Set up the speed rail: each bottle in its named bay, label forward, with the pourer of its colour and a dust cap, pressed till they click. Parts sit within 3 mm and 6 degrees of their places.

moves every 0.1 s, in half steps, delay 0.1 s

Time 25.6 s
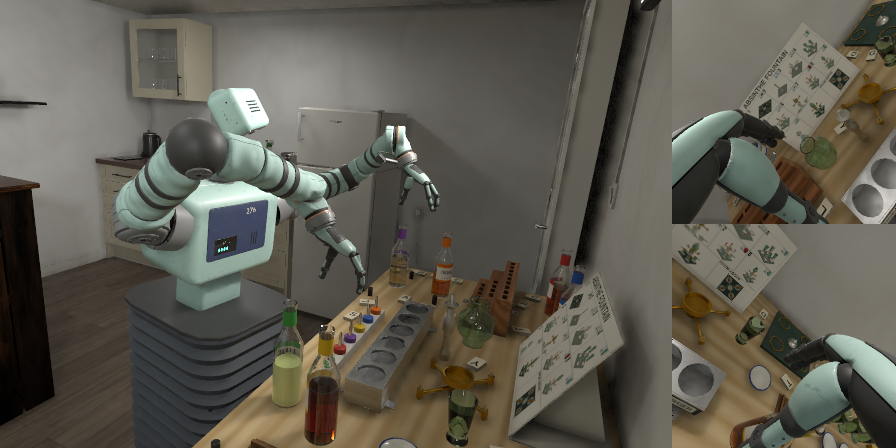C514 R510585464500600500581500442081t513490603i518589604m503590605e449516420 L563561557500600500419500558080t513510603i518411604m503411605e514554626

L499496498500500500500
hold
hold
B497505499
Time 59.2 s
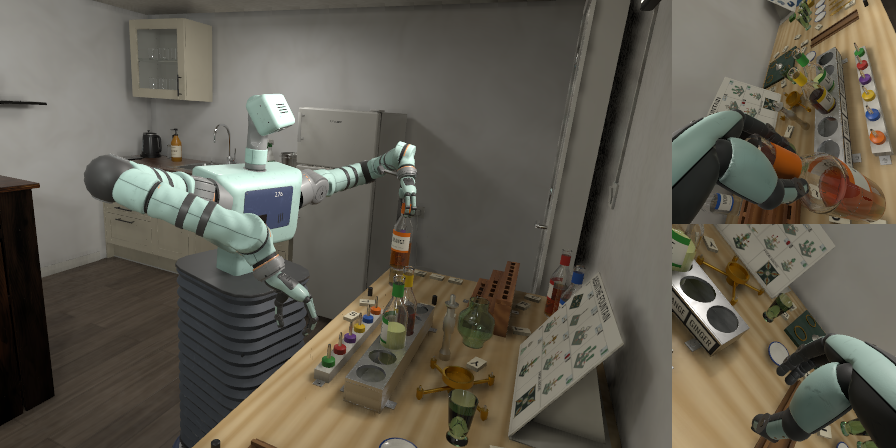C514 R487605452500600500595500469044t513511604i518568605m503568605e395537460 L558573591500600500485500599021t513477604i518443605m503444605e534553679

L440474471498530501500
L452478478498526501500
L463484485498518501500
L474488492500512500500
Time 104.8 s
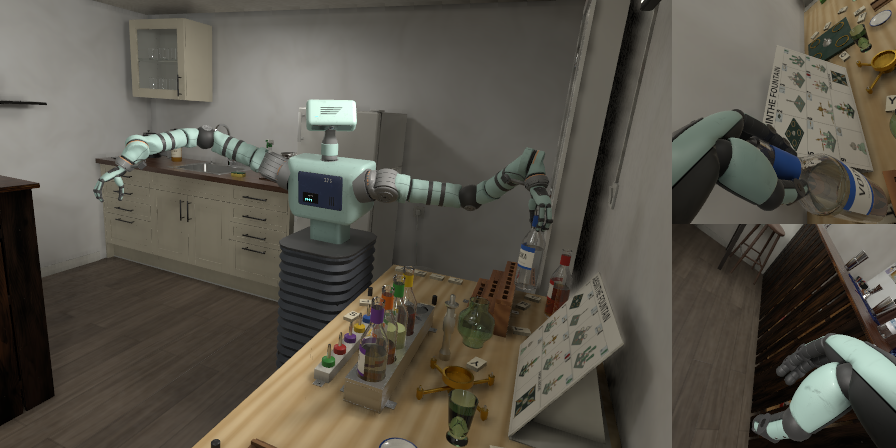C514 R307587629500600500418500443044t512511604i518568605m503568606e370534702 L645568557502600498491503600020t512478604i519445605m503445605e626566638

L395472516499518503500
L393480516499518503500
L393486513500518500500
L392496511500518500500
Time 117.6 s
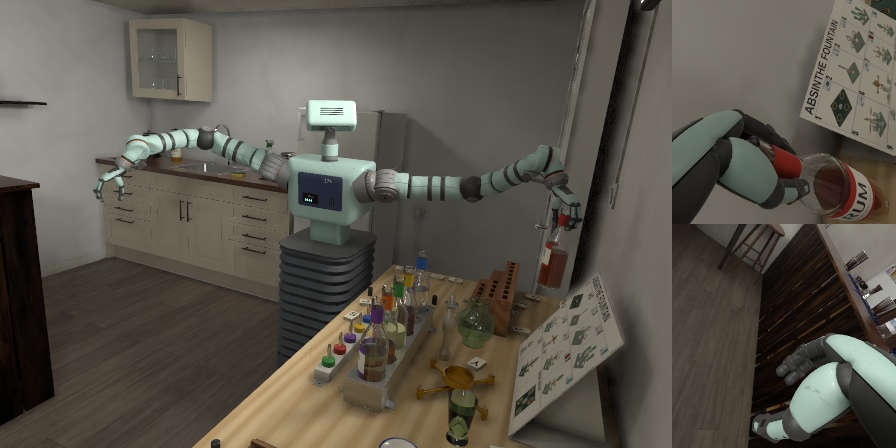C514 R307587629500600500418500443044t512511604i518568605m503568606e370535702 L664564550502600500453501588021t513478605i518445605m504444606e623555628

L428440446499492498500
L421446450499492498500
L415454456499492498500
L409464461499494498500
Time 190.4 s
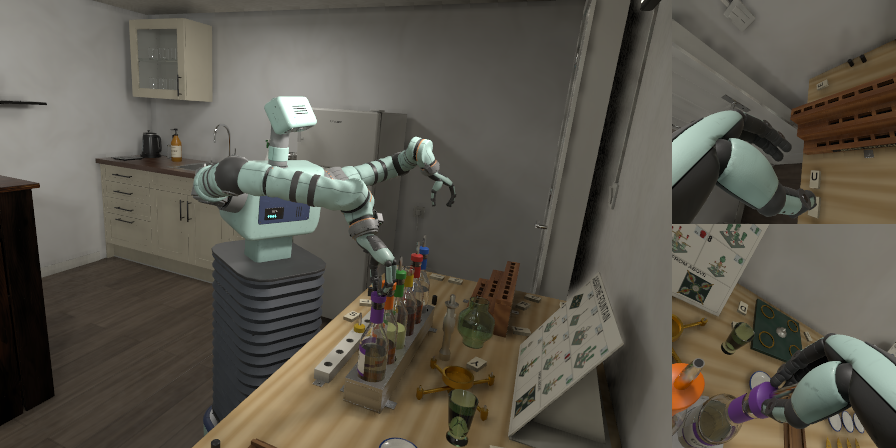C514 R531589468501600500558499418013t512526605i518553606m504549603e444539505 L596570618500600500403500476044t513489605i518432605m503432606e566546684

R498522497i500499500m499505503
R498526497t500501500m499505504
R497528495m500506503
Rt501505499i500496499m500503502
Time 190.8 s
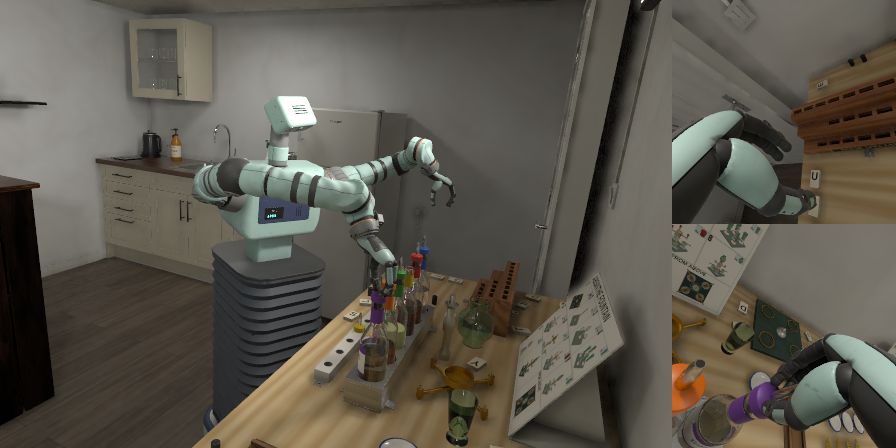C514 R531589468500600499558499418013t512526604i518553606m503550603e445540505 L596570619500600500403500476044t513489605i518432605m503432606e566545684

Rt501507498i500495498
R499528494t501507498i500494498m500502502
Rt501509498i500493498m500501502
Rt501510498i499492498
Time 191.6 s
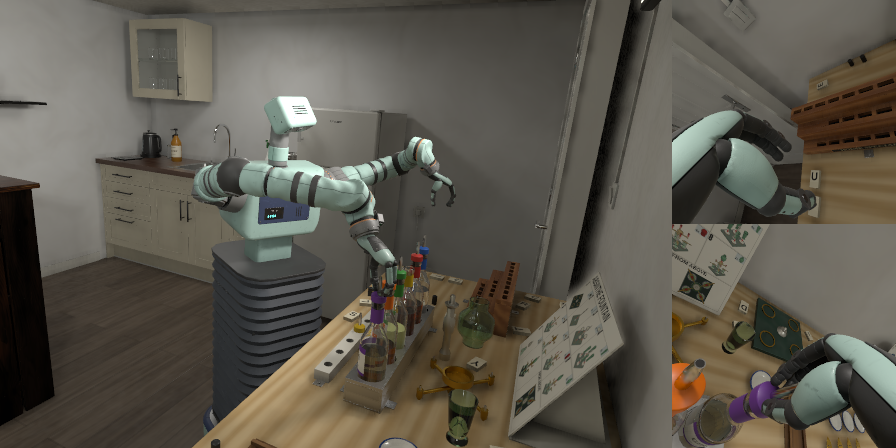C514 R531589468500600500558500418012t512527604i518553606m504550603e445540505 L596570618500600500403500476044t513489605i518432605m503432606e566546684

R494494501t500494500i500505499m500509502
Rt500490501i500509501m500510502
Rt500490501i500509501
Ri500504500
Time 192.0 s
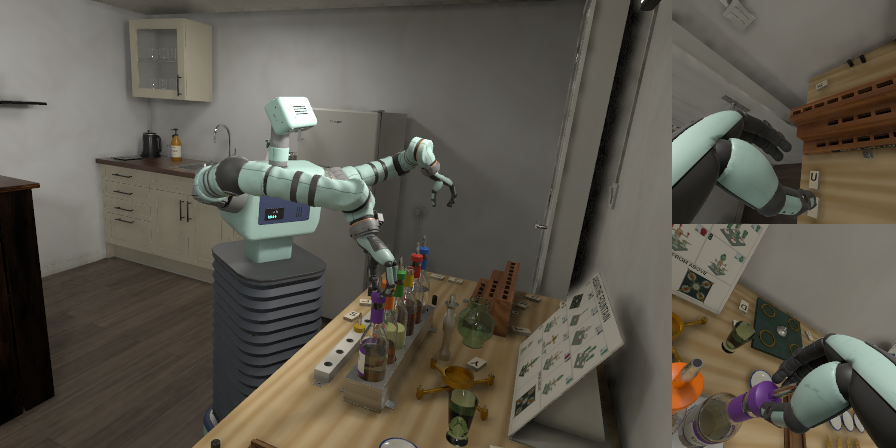C514 R530589468500600500558500418027t513520604i518559606m504560605e444539505 L596570618500600500403500476044t513489605i518432605m503432606e566546684

Rt500498500
hold
R497496502t500498500i500502500m500502500
R497482502t500492500i500508500m500508500
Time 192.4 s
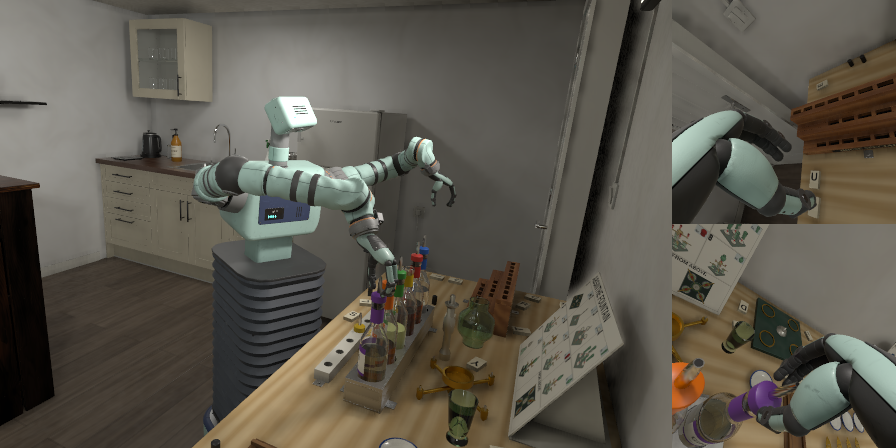C514 R530588468500600500558500418030t513518604i518561605m504561605e444539505 L596570618500600500403500476044t513489605i518432605m503432606e566546684

R496466500t500492500i500508500m500508500
R495448503
R495436510t500497500
R486444527
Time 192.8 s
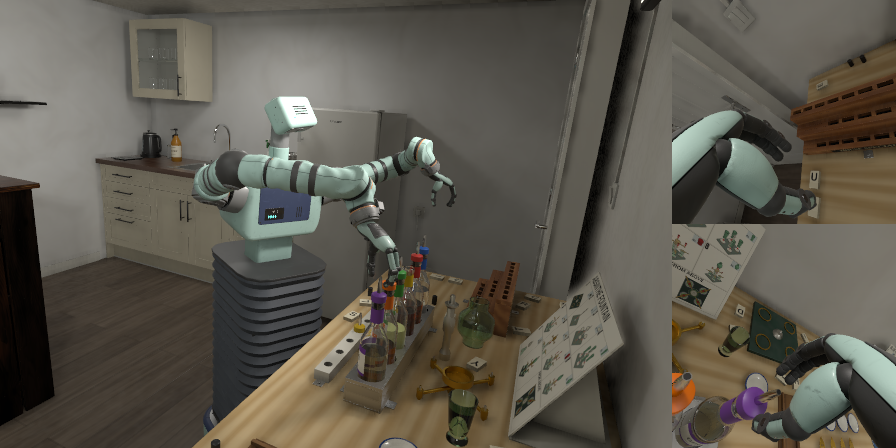C514 R530577470500600500558500418046t513510604i518569605m504569605e444534506 L596570618500600500403500476044t513489605i518432605m503432606e566546684

R480460547
R472484570e465476496
R467510588
R470532593
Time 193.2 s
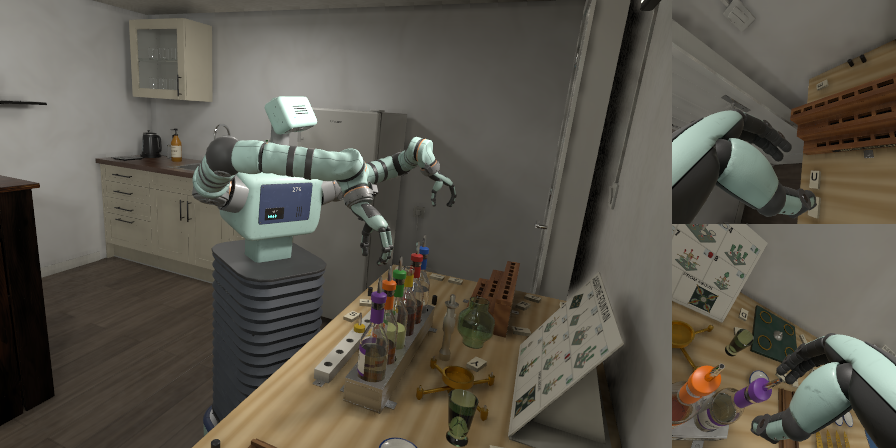C514 R525575483500600499558499418046t513510604i518569605m504569605e436527506 L596570618500600500403500476044t513489605i518432605m503432606e566546684

R476550592
R486564585
R494574576
R501582572
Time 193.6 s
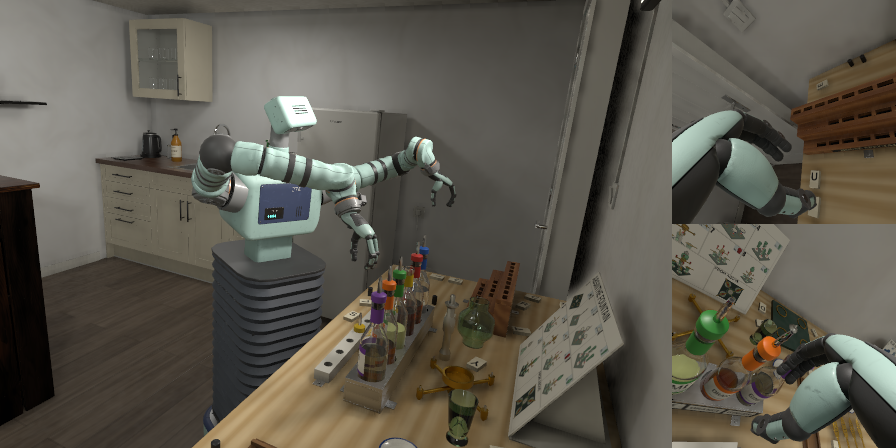C514 R522589502500600500557500418046t513510604i518569605m504569605e437528505 L596570618500600500403500476044t513489605i518432605m503432606e566546684

R504584568
R506584564
R508584563
R509584565
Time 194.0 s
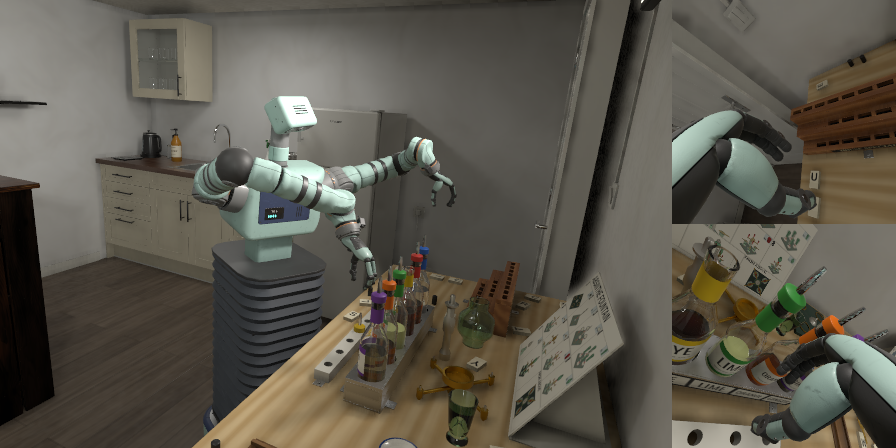C514 R524608516500600500557500418046t513510605i518569605m504569605e447536507 L596570618500600500403500476044t513489605i518432605m503432606e566546684

R509582565e554556516
R508576560
R507566554
R505548539
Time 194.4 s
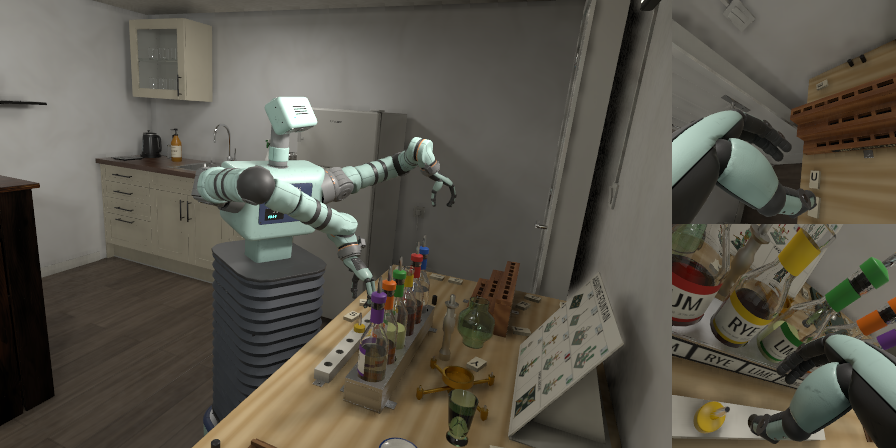C514 R527625529500600500557500418046t513510605i518569605m504569605e458547511 L596570618500600500403500476044t513489605i518432605m503432606e566546684

R502530527
R499512514
hold
R496498500
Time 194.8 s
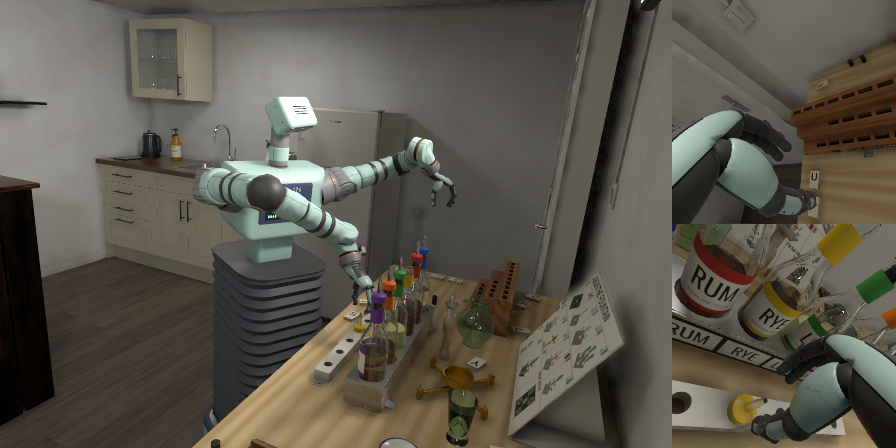C514 R528630533500600500558500418046t513510604i518569605m504569605e461550513 L596570618500600500403500476044t513489605i518432605m503432606e566546684

hold
hold
hold
R497506499499500498500
R497518499
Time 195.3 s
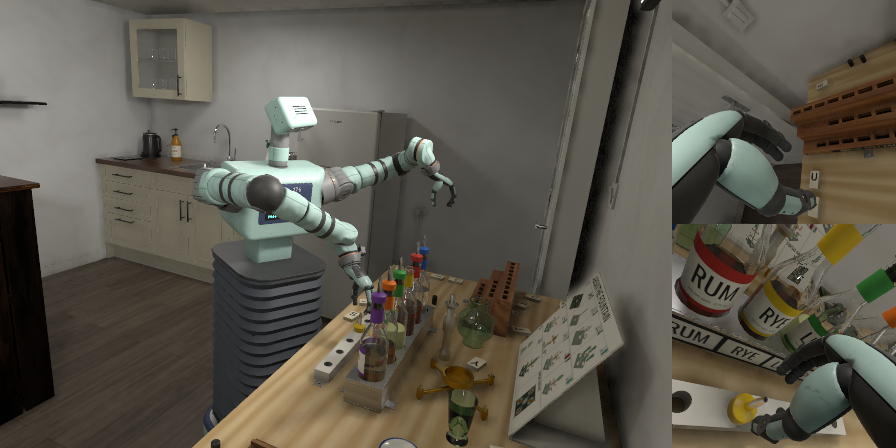C514 R527630533500600500558500418046t513510605i518569605m504569605e461550513 L596570618500600500403500476044t513489605i518432605m503432606e566546684

R498534501
R497546499e517520513
R496546500
R498538501t500504500i500497500m500497500
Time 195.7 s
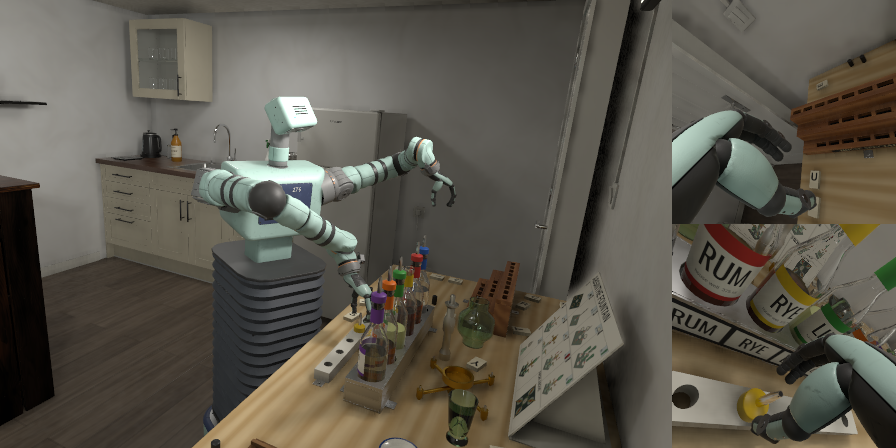C514 R527639533500600500558500418046t513510605i518569605m504569605e463555515 L596570618500600500403500476044t513489605i518432605m503432606e566546684

R498528501t500506500i500495500m500495500
R497518499i500495500m500495500e507508508
R496508500t500505500i500495500m500495500
Rt500504500i500496500m500495500
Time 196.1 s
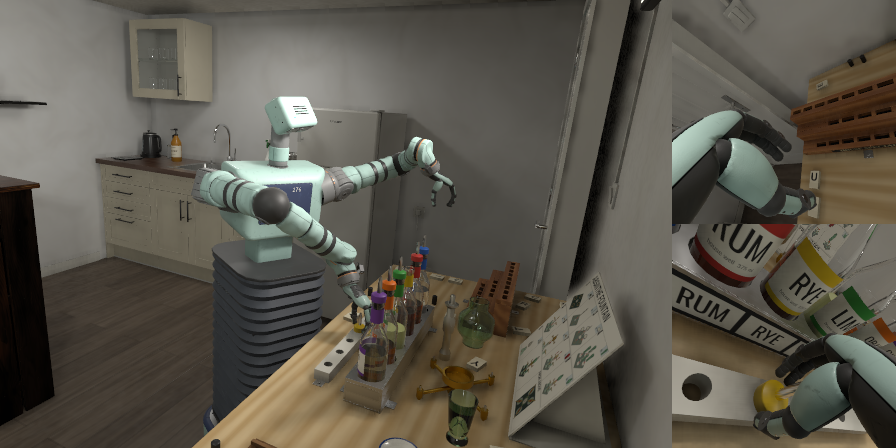C514 R527645533500600500558500418037t513515605i518564605m504564605e464557516 L596570618500600500403500476044t513489605i518432605m503432606e566545684

Rt500504500i500495500m500495500
Rt500504500i500496500m500495500
Rt500504500i500496500m500495500
Rt500501500i499500500m500499500
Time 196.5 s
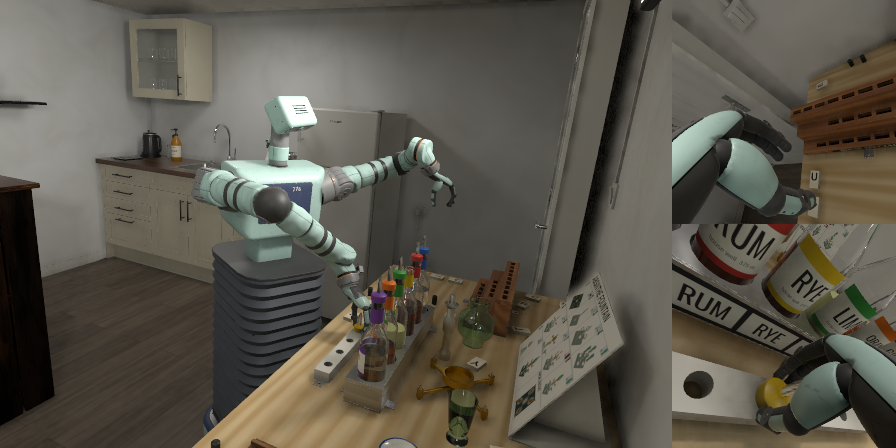C514 R527645533500600500558500418028t513518605i518559605m504558606e464557516 L596570618500600500403500476044t513489605i518432605m503432606e566545684

Rt501512497i499494498m500497498
Rt502523493i499487496m500493497
R498496501t503530489i500482494m500490496
R498484501t502528489
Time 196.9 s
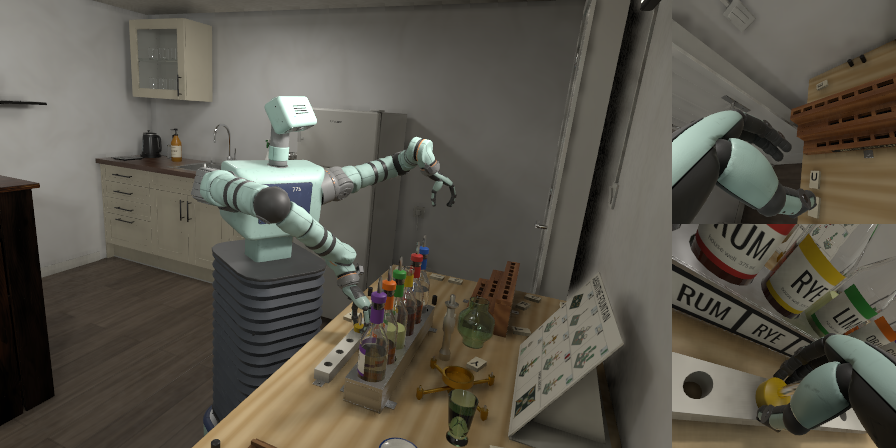C514 R527645533500600500558500418025t513520604i517558605m503558605e464557516 L596570618500600500403500476044t513489605i518432605m503432606e566545684

R497470499i499481494m501489496
R497458499
R498446501t502527490
R504428500
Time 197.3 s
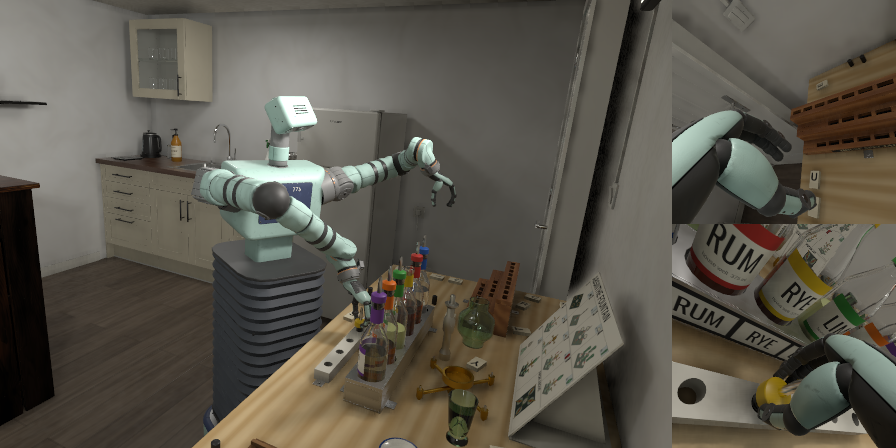C514 R528638533501600500558500418025t513521604i517558605m504558605e463551515 L596570618500600500403500476044t513489605i518432605m503432606e566545684

R511410498
R516400495
R519396493
R523396491
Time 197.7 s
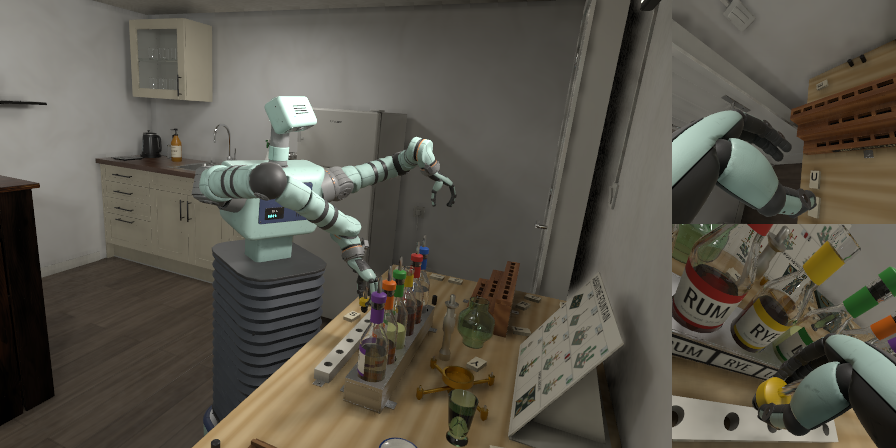C514 R531619532501600500558499418025t513521604i517558605m504558605e460537516 L596570618500600500403500476044t513489605i518432605m503432606e566545684

R526396489e491454512
R528398488e494462513
R532400483
R540406481500500500500
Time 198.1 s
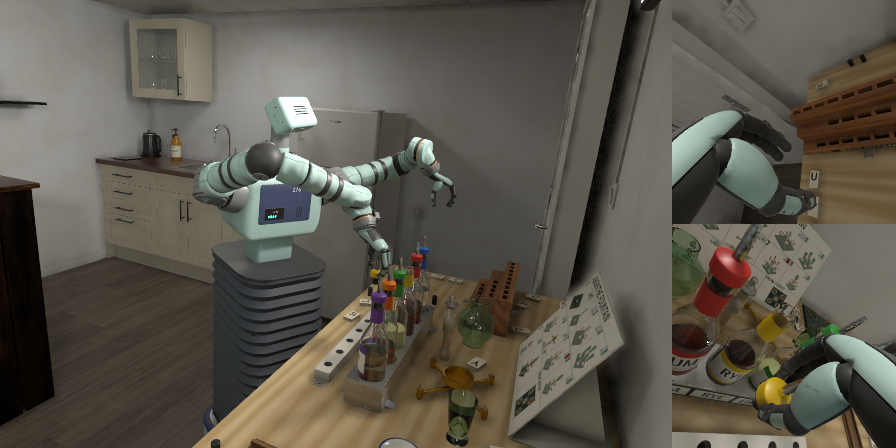C514 R537596529500600500558500418025t513521604i517558605m504558605e458527519 L596570618500600500403500476044t513489605i518432605m503432606e566546684

R549420480
R557446478
R558474479
R545496482
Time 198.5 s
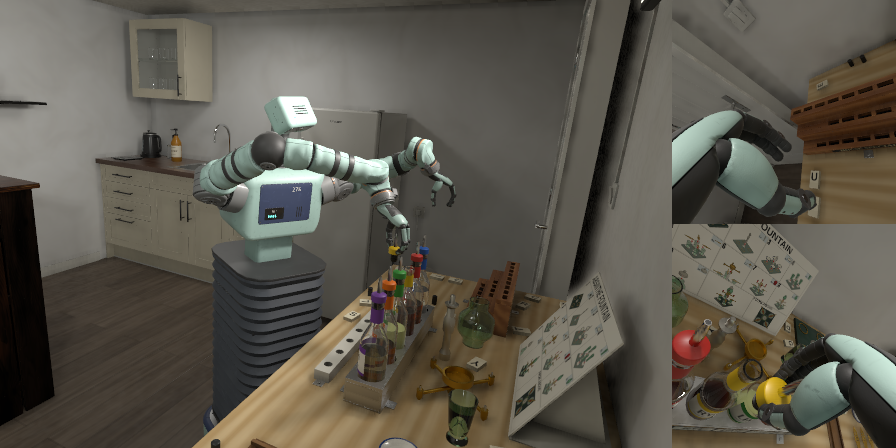C514 R551582524499600500558501418025t513521604i517558605m504558605e464527526 L596570618500600500403500476044t513489605i518432605m503432606e566546684

R529506487
R513506494
hold
hold
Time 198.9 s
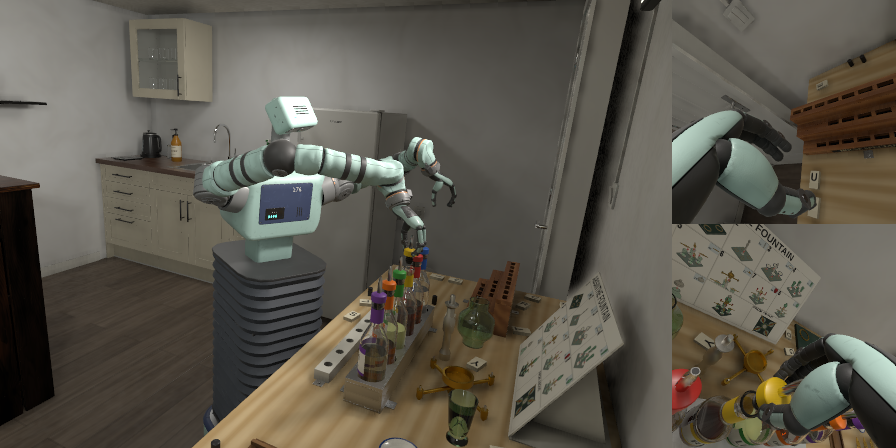C514 R555583522500600500558500418025t513521604i517558605m504558605e468530528 L596570618500600500403500476044t513489605i518432605m503432606e566546684

hold
hold
hold
R499504498
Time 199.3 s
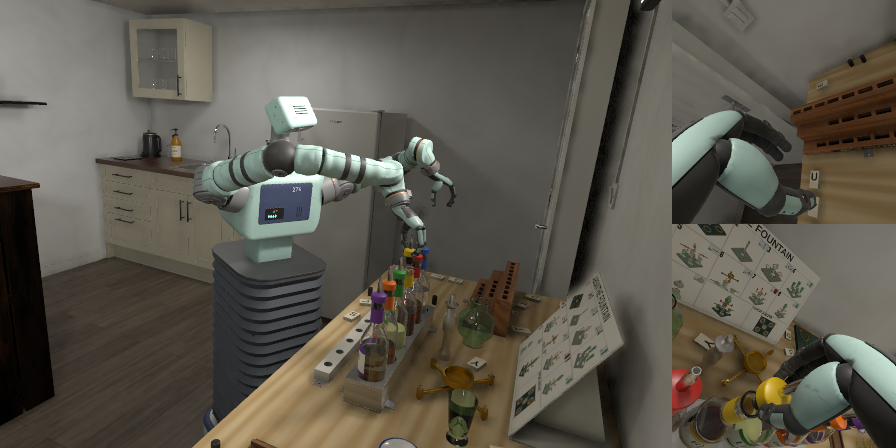C514 R555583522500600500558500418025t513521604i517558605m504558605e468530528 L596570618500600500403500476044t513489605i518432605m503432606e566546684

R498510497
R496514498
R497516499
R496518500
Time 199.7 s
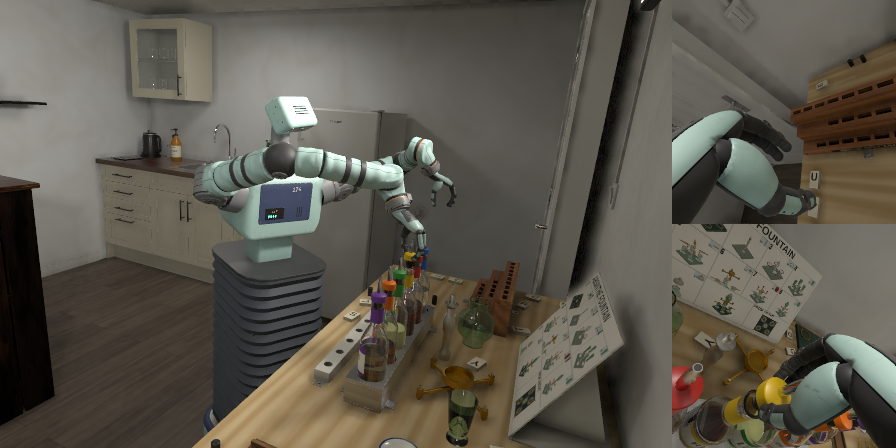C514 R556587522500600500558500418025t513521604i517558605m504558605e468531527 L596570618500600500403500476044t513489605i518432605m503432606e566546684

R496522500t500521493i500486496m500492497
R496520500t500507498i500495499m500497499
R497516502t500499500i500501500m500501500
R497508502t501499500m500501500
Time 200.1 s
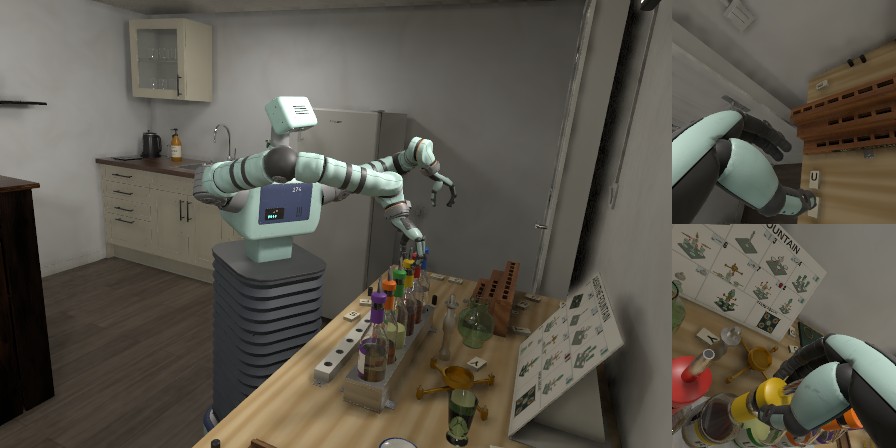C514 R555591522500600500558500418027t512519604i517559605m503559605e469534527 L596570618500600500403500476044t513489605i518432605m503432606e566546684

Rt501499500i500502500m500502500
Rt500499500i500502500m500502500
Rt500497500i500504500m500504500
R497490499t500497500
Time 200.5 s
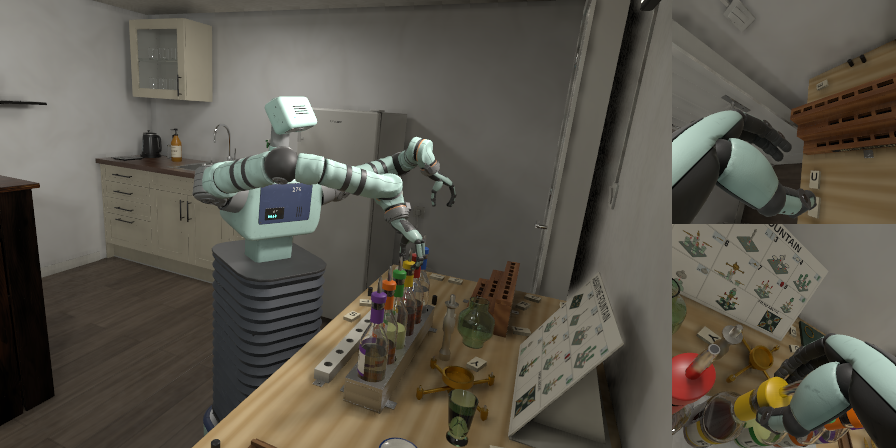C514 R555592522500600500558500418032t513517604i517562605m503562605e469534527 L596570618500600500403500476044t513489605i518432605m503432606e566546684

R496480500t500497500i500502500m500501500
R497476502i500499500
R495480503t500499500i500499500
R497486502t500501500
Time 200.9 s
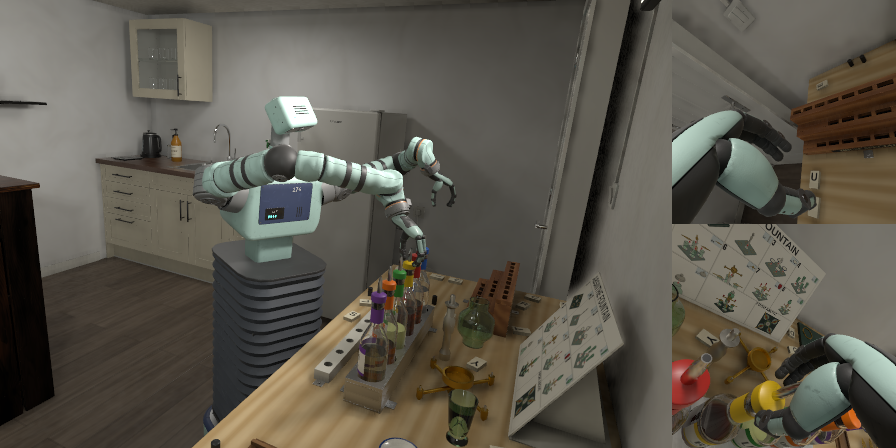C514 R555588522500600500558500418036t513515604i517563605m503563605e468532527 L596570618500600500403500476044t513489605i518432605m503432606e566546684

Rt500501500
hold
R496498500t500502500i500498500m500497500
Rt500508500i500492500m500492500
Rt500504500i500496500m500497500
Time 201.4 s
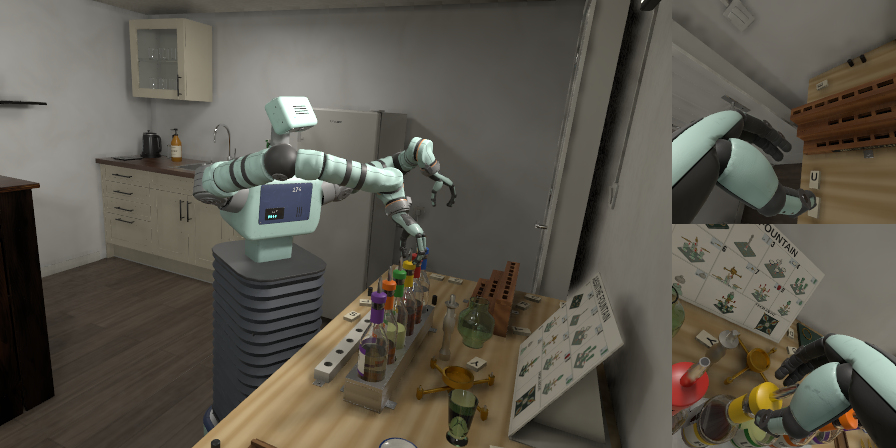C514 R555588522500600500558500418033t513516604i517562605m503561605e468532527 L596570618500600500403500476044t513489605i518432605m503432606e566546684

Rt500508499i500496499m500498499
Rt500500501i500499500m500498500
Rt500503500i500497500m500495500
Rt500503500
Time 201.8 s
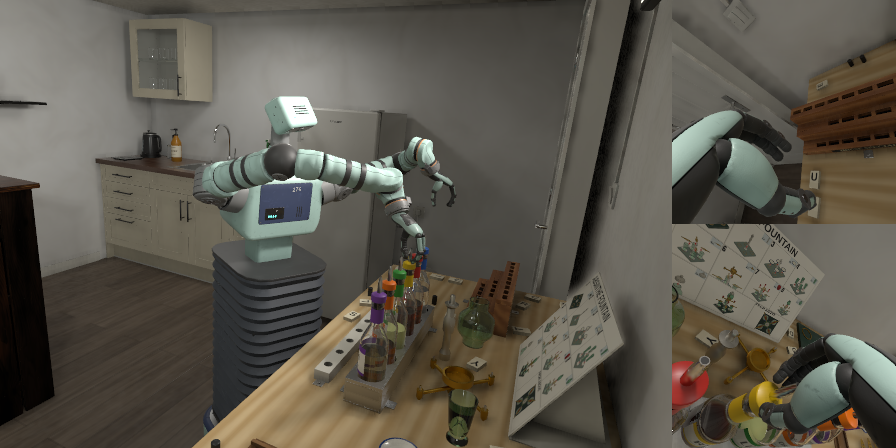C514 R555588522500600500558500418022t513522604i517557605m503557605e468532527 L596570618500600500403500476044t513489605i518432605m503432606e566546684

Rt500505500i500496500m500496500
Rt500506499
Rt501516495i500490497m500495498
Rt500501500i501500500m500499500
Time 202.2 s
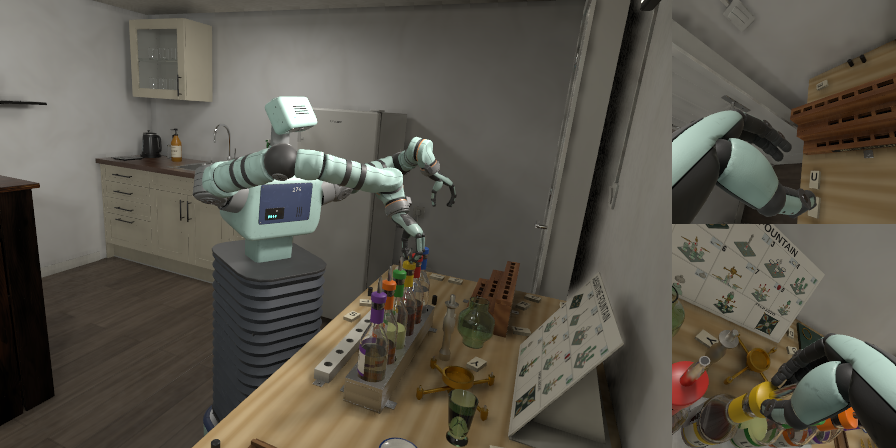C514 R555588522500600500558500418012t513528604i517552605m503552605e468532527 L596570618500600500403500476044t513489605i518432605m503432606e566546684

R497502499t500506498i500496499m500497499
R497506499t500501500i500500501m500499500
R497510499t500501500
R499514498
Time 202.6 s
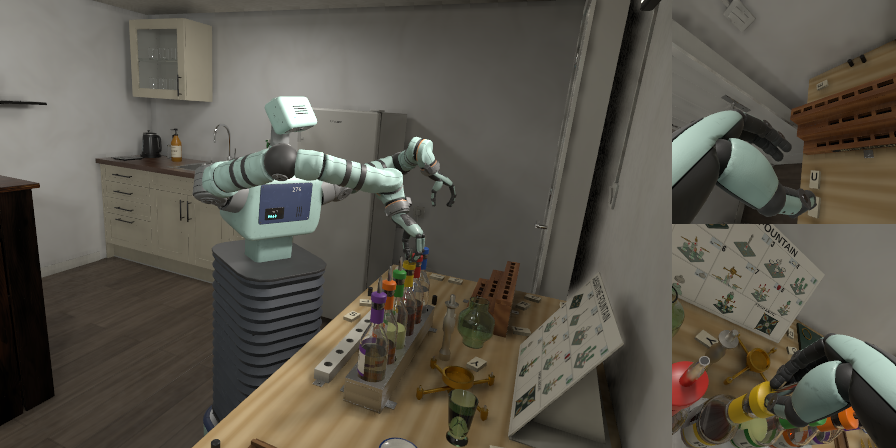C514 R555588522500600500558499418005t513531603i518549604m503550604e468532527 L596570618500600500403500476044t513489605i518432605m503432606e566546684

R499518498501500502500t499500500i500501500
R501524497
R501528497t499500500
R501530497t500501500i500501500m500501502
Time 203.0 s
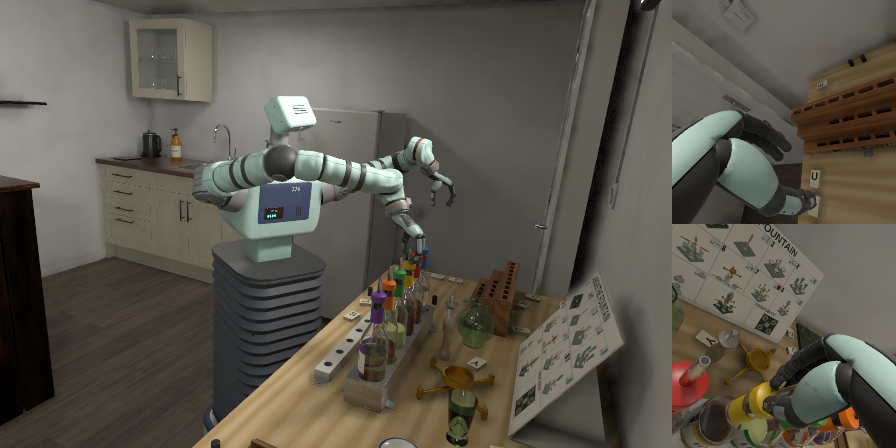C514 R556589522500600499557499418009t513528604i518550605m503549603e469533528 L596570619500600500403501476044t513489605i518432605m503432606e566545684

R501530497
Rt500503500i500499500
Rt501504500i500498500m500500502
Rt501505499
Rt501504499
